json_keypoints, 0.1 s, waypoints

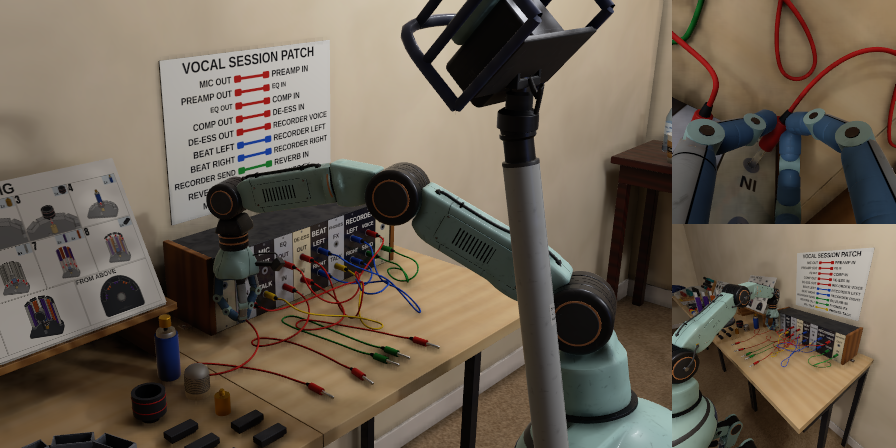R 581 251 53, -6 1 -100, -4 100 1, 6, tips 0 -15 146, 9 5 144, -2 8 142. Base. Camera -596 1187 782, 65 -68 -33, -72 -69 0
{"arm": {"points": [587.7, 250.5, 172.6, 581.5, 238.2, 52.7, 580.5, 264.5, 52.9], "thumb": [0.0, -15.1, 145.8], "index": [9.4, 4.6, 144.5], "middle": [-2.4, 7.6, 141.8]}, "base": [0.0, 0.0, 0.000]}

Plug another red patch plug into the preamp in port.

{"arm": {"points": [580.2, 250.6, 171.0, 586.2, 238.1, 51.1, 585.0, 265.1, 51.3], "thumb": [0.0, 11.0, 129.3], "index": [-0.6, -9.9, 135.9], "middle": [9.1, -13.9, 124.8]}, "base": [-0.1, 0.2, 0.000]}
